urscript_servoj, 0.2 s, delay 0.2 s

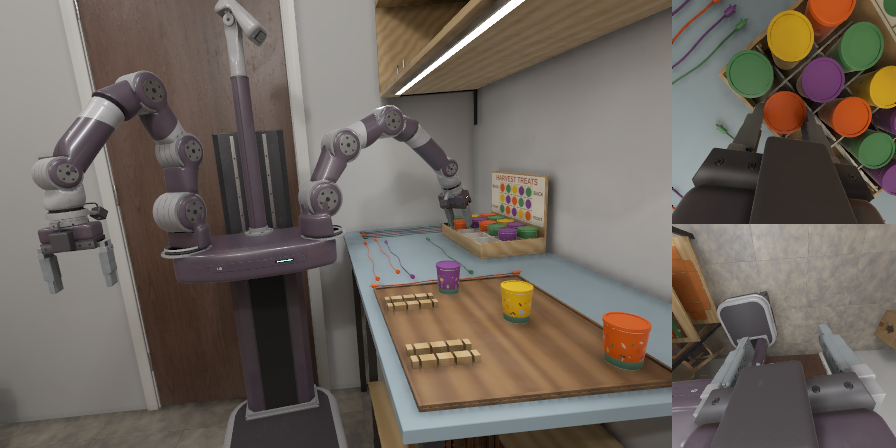R joints 35 -11 29 119 0 43 -35, 273 -340 130, 0 0 -100, 0 -100 0, 94. L joints 105 29 28 75 -15 27 30, -103 706 72, -21 34 -92, 84 54 1, 54. Torso joints 607. Base. Camera 1031 80 347, -97 15 -20, 17 98 -8
servoj([0.6176, -0.1945, 0.5097, 2.0703, -0.0001, 0.7567, -0.6177]) # right
rq_move(0) # right
servoj([1.8273, 0.5037, 0.4801, 1.3014, -0.2635, 0.4712, 0.5228]) # left
rq_move(108) # left
set_torso([0.607])
set_base([0.000, 0.000, 0.0000])

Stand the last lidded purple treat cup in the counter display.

servoj([1.8269, 0.4995, 0.4886, 1.3076, -0.2763, 0.4560, 0.5356]) # left
rq_move(92) # left
set_base([0.000, 0.000, -0.0001])
